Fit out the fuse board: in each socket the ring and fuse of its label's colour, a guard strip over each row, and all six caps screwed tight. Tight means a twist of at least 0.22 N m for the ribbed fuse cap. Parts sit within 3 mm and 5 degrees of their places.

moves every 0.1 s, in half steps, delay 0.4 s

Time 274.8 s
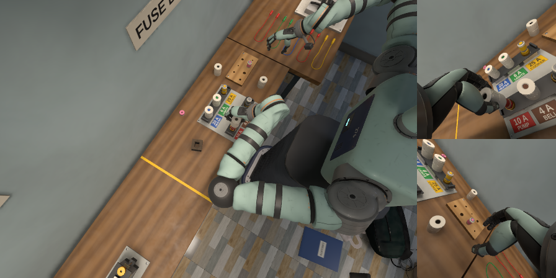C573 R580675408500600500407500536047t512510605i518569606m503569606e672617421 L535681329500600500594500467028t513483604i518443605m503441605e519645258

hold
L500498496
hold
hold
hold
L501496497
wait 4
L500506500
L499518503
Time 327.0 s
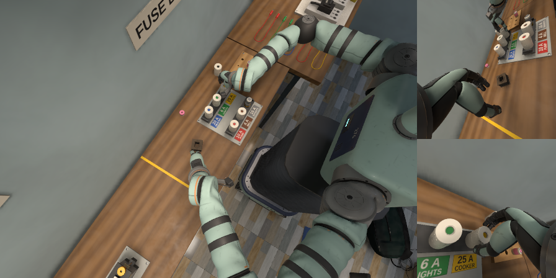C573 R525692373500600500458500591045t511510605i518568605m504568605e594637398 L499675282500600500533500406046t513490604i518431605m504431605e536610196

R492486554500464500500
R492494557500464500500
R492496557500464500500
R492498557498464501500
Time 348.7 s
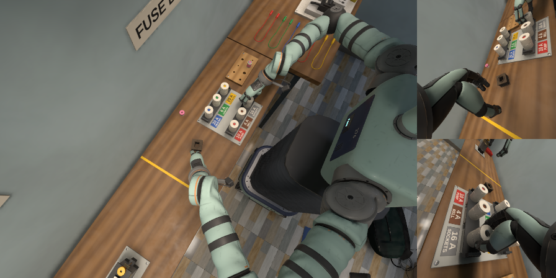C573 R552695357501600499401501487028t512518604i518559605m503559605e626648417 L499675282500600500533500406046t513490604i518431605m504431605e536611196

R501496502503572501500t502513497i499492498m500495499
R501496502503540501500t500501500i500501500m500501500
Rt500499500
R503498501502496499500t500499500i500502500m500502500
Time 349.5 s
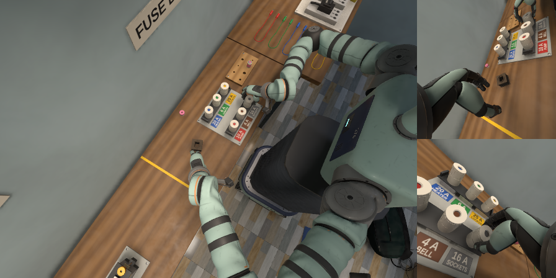C573 R552695358499600499424500565032t512515605i518561605m503561605e611657405 L499675282500600500533500406046t513490604i518431605m504431605e536611196

R504498500500394500500t500496500
R504496500498390501500
R503496501498388501500t501501500
R501496502498390501500
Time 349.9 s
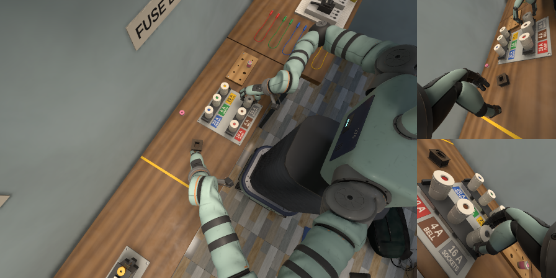C573 R552695357501600500401501516044t512510605i518567605m503567606e621654413 L499675282500600500533500406046t513490604i518431605m504431605e536611196

R501494502498392501500
R501494502498392501500
R501496502497390499500
R502496499497390499500
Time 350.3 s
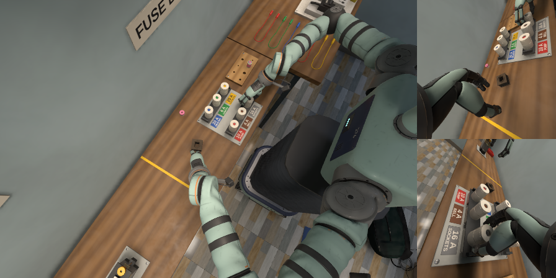C573 R552695357501600501422501438046t513510605i518569605m503569606e626644418 L499675282500600500533500406046t513490604i518431605m504431605e536611196

R502494499497396499500t500505500i500495500m501495500
R502494499500406500500
R502496499500428500500i500495500m500495500
R504498500502458499500t500504500i500495500m500494500
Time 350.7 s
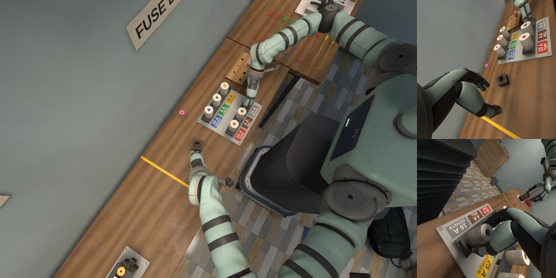C573 R552695358500600500493500400046t513510605i518569605m503569606e616644414 L499675282500600500533500406046t513490604i518431605m504431605e536611196

R504498500502482499500t500504500i500495500m500494500
R503496501t500504500i500495500m500494500
Rt500502500i500499500m500494500
R503498501500500500500t500505499i500496499m500498499
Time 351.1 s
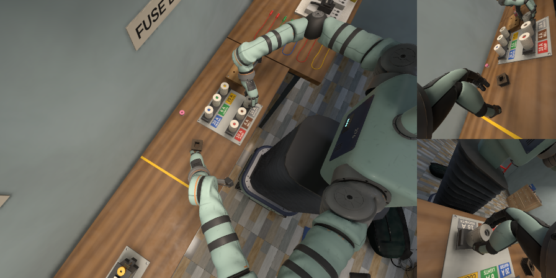C573 R552695358500600499545499411036t513515605i518563605m503563606e605643407 L499675282500600500533500406046t513490604i518431605m504431605e536610196

Rt501515497i499490498m500495498
R503498501500504500500t502523493i499484496m500493497
R503496501500510500500t502524493m500492497
R503496501500528500500t502525492i499483495m500490497
R503498501501552502500
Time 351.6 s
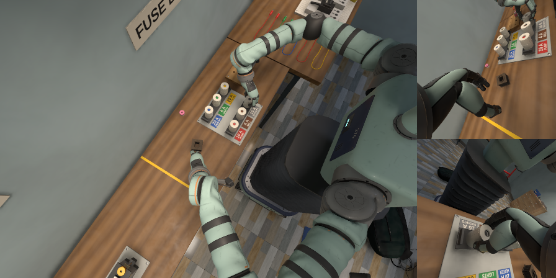C573 R552695358500600499547499412029t513518605i518560605m503559606e604643406 L499675282500600500533500406046t513490604i518431605m504431605e536610196

R504498500501576502500
R503498501500596500500i500482495
R503498501500606500500
R503498501500608500500
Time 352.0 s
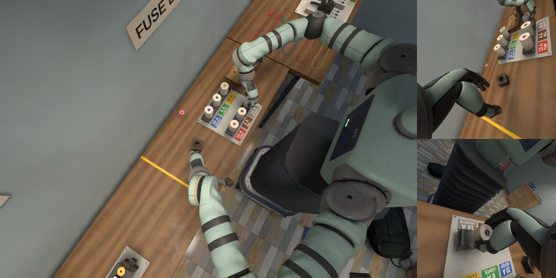C573 R552695358500600500526500404028t513519604i517560605m503559605e609644410 L499675282500600500533500406046t513490604i518431605m504431605e536610196

R503498501498608501500
R502498499498608501500e531504511
R502500499500608500500
R502498499500610500500
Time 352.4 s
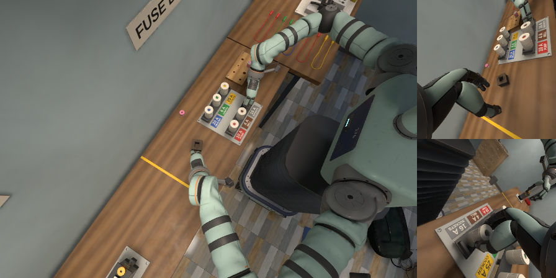C573 R552695358501600501443501418028t512519604i519560605m503559605e622642417 L499675282500600500533500406046t513490604i518431605m504431605e536610196

R502498499501612502500
R500498500501612502500
R500498500501604502500t505525492
R500498500503594501500
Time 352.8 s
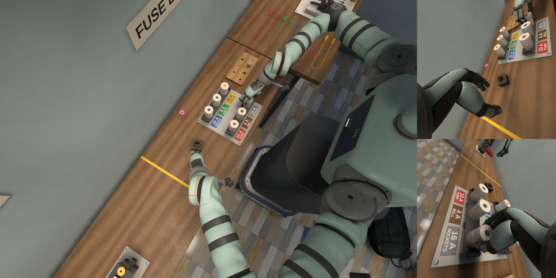C573 R552695357501600499401501486028t511519604i519559605m503559605e625646418 L499675282500600500533500406046t513490604i518431605m504431605e536611196

R501496502503572501500
R501496502503542501500t510526492i497485495
R502496504502518499500
R505496504502508499500t513525492m501489496
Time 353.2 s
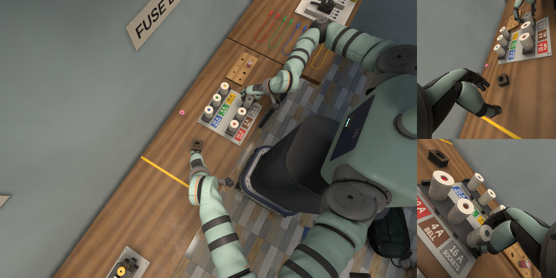C573 R552695357500600499417500556027t508518604i520557605m503559606e614654409 L499675282500600500533500406046t513490604i518431605m504431605e536611196

hold
Rt514526492
hold
hold
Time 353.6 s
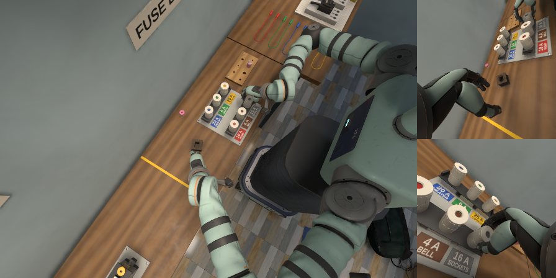C573 R551695357500600500426500567027t507518604i519557605m503559606e609654405 L499675282500600500533500406046t513490604i518431605m504431605e536611196

Rt507513497i499493498m500495498
Rt499500500i500499500m500499500
R504494503t499499500i500501500m500501500
Rt499499500i500502500m500502500
Rt500499500i499502500m500502500
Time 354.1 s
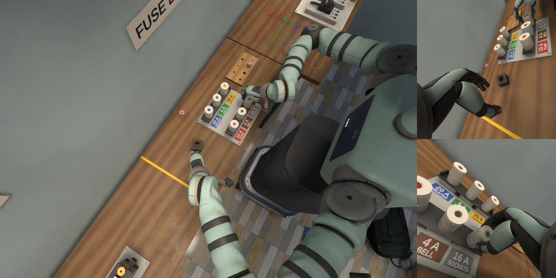C573 R551695357500600500426500567028t509518604i519558605m503560606e609654405 L499675282500600500533500406046t513490604i518431605m504431605e536610196

R503498501t500498500i500502500m500503500
Rt502493500i499508500m500507500
R502486499t504493500i499509500
R502472499t504495500i499506500m500505499
R506450506t503499500
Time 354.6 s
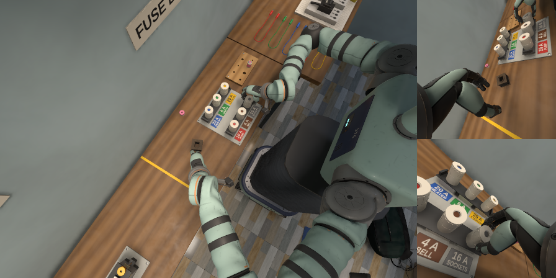C573 R552695358500600500426500567034t508515604i519561606m503562606e609654405 L499675282500600500533500406046t513490604i518431605m504431605e536610196

R512430518
R524438546
R537458573
R544474592
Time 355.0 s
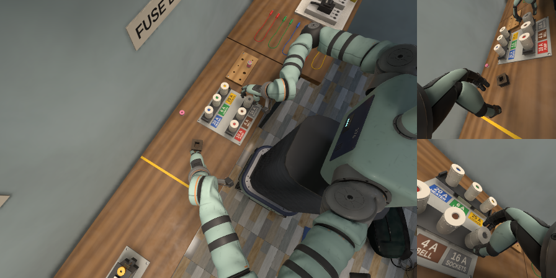C573 R552691358500600500426500567046t511509604i518569606m503568605e608650406 L499675282500600500533500406046t513490604i518431605m504431605e536611196

R548484599e608496547
R549488601
R548488599
R546488596
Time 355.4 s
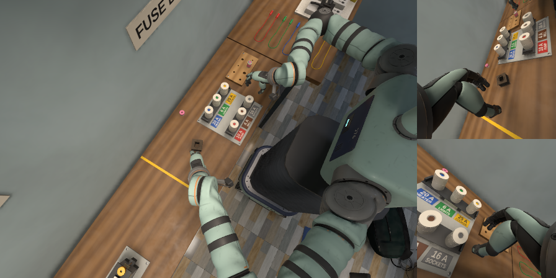C573 R557680370500600500426500567046t512510604i518569606m503569605e621642417 L499675282500600500533500406046t513490604i518431605m504431605e536611196

R545488594
R539490581
R533490566500500500500
R523492547
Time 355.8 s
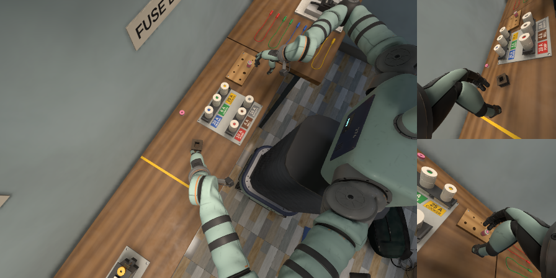C573 R567677392500600500426500567046t512510604i518569606m503569605e646638424 L499675282500600500533500406046t513490604i518431605m504431605e536610196

R514494527
R507496512
hold
hold
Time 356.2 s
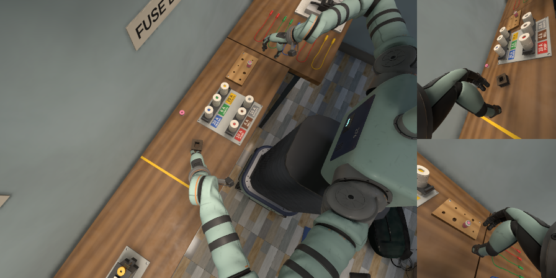C573 R575675408500600499426500567046t512510604i518569606m503569605e662630424 L499675282500600500533500406046t513490604i518431605m504431605e536611196

hold
hold
hold
R501500497
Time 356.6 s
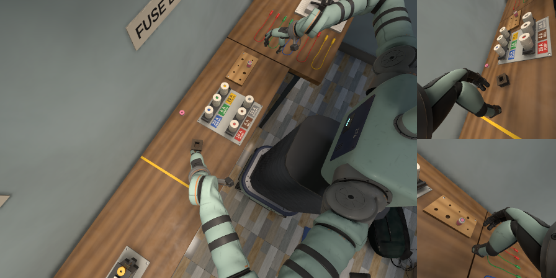C573 R576675411500600500426500567046t512510604i518569606m503569605e663629424 L499675282500600500533500406046t513490604i518431605m504431605e536611196

hold
hold
hold
hold
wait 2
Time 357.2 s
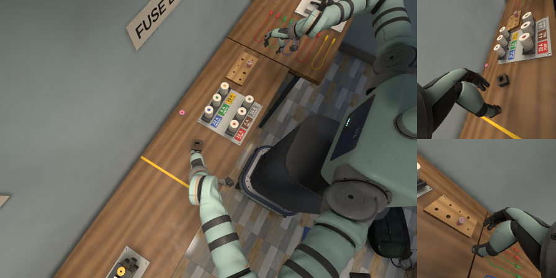C573 R576676411500600500426500567046t512510604i518569606m503569605e663629424 L499675282500600500533500406046t513490604i518431605m504431605e536610196

hold
hold
hold
hold
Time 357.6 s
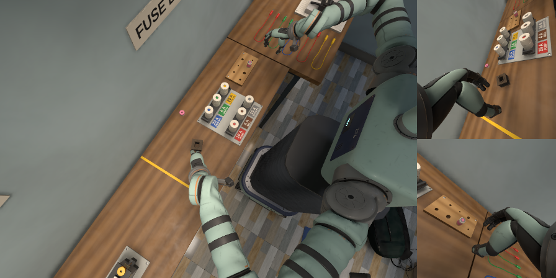C573 R576676411500600500426500567046t512510604i518569606m503569605e663629424 L499675282500600500533500406046t513490604i518431605m504431605e536610196

hold
hold
hold
hold
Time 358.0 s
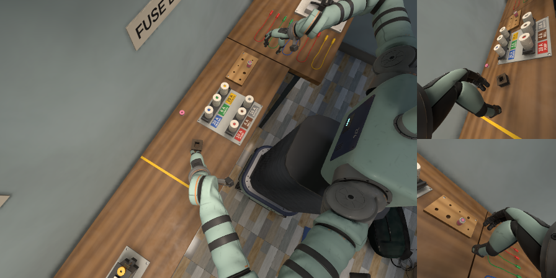C573 R576676411500600500426500567046t512510604i518569606m503569605e663629424 L499675282500600500533500406046t513490604i518431605m504431605e536610196

done
